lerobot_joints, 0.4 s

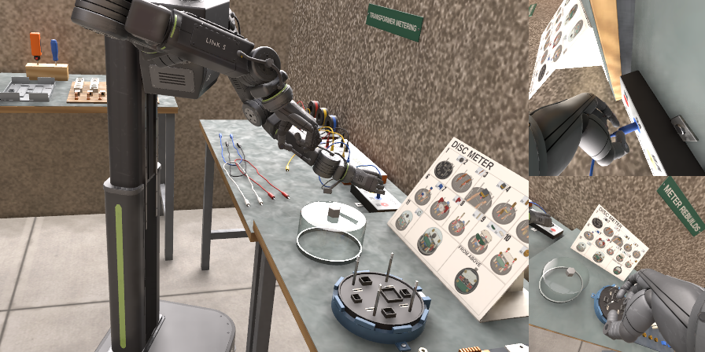R joints 22 112 -33 136 74 -37 39, 396 -343 352, 0 0 -100, 98 17 0, 12, tips 14 22 91, 14 57 92, 5 37 62, -8 34 55, -18 33 50. L joints 26 13 -46 60 -55 -37 25, 639 174 65, 61 65 -44, -75 66 -7, 4, tips 15 -27 91, 15 -48 93, 6 -37 54, -8 -35 48, -18 -35 44. Torso joints 865. Base. Camera 453 -1341 731, -11 91 -40, 98 16 8
{"right_j1.pos": 22.3, "right_j2.pos": 111.7, "right_j3.pos": -32.7, "right_j4.pos": 135.6, "right_j5.pos": 74.1, "right_j6.pos": -37.3, "right_j7.pos": 39.1, "right_grip.pos": 15, "right_thumb_x.pos": 14.3, "right_thumb_y.pos": 22.1, "right_thumb_z.pos": 90.7, "right_index_x.pos": 14.3, "right_index_y.pos": 56.7, "right_index_z.pos": 91.8, "right_middle_x.pos": 5.4, "right_middle_y.pos": 36.7, "right_middle_z.pos": 62.2, "right_ring_x.pos": -8.0, "right_ring_y.pos": 33.6, "right_ring_z.pos": 55.4, "right_little_x.pos": -17.9, "right_little_y.pos": 32.6, "right_little_z.pos": 50.0, "left_j1.pos": 26.1, "left_j2.pos": 12.7, "left_j3.pos": -46.1, "left_j4.pos": 59.8, "left_j5.pos": -54.5, "left_j6.pos": -37.1, "left_j7.pos": 25.3, "left_grip.pos": 4, "left_thumb_x.pos": 15.2, "left_thumb_y.pos": -26.7, "left_thumb_z.pos": 90.9, "left_index_x.pos": 15.2, "left_index_y.pos": -48.2, "left_index_z.pos": 92.6, "left_middle_x.pos": 5.6, "left_middle_y.pos": -37.5, "left_middle_z.pos": 53.9, "left_ring_x.pos": -8.2, "left_ring_y.pos": -35.5, "left_ring_z.pos": 48.2, "left_little_x.pos": -18.2, "left_little_y.pos": -34.9, "left_little_z.pos": 44.0, "t1.pos": 865.3, "forward.pos": 0.0, "left.pos": 0.0, "turn_left.pos": 0.0}

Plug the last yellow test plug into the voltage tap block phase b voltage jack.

{"right_j1.pos": 22.1, "right_j2.pos": 111.4, "right_j3.pos": -32.6, "right_j4.pos": 135.6, "right_j5.pos": 73.8, "right_j6.pos": -37.5, "right_j7.pos": 39.3, "right_grip.pos": 15, "right_thumb_x.pos": 14.3, "right_thumb_y.pos": 21.4, "right_thumb_z.pos": 90.6, "right_index_x.pos": 14.9, "right_index_y.pos": 56.7, "right_index_z.pos": 91.7, "right_middle_x.pos": 5.4, "right_middle_y.pos": 36.8, "right_middle_z.pos": 62.3, "right_ring_x.pos": -8.0, "right_ring_y.pos": 33.5, "right_ring_z.pos": 55.4, "right_little_x.pos": -17.8, "right_little_y.pos": 32.6, "right_little_z.pos": 50.1, "left_j1.pos": 19.1, "left_j2.pos": 20.7, "left_j3.pos": -43.5, "left_j4.pos": 86.0, "left_j5.pos": -32.0, "left_j6.pos": -50.6, "left_j7.pos": 9.3, "left_grip.pos": 15, "left_thumb_x.pos": 14.1, "left_thumb_y.pos": -22.1, "left_thumb_z.pos": 90.9, "left_index_x.pos": 14.2, "left_index_y.pos": -56.7, "left_index_z.pos": 91.5, "left_middle_x.pos": 5.6, "left_middle_y.pos": -37.4, "left_middle_z.pos": 59.1, "left_ring_x.pos": -8.1, "left_ring_y.pos": -34.4, "left_ring_z.pos": 53.2, "left_little_x.pos": -18.4, "left_little_y.pos": -34.3, "left_little_z.pos": 46.8, "t1.pos": 866.0, "forward.pos": 0.0, "left.pos": 0.1, "turn_left.pos": 0.0}
